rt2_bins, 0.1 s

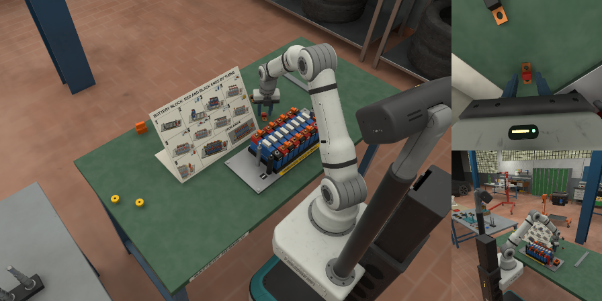R 575 -219 27, 0 1 -100, -65 -76 -1, 36. Base. Camera -139 691 1117, 47 -44 -76, -69 -72 -1

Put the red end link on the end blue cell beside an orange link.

0 128 128 126 128 128 128 171 128 128 128
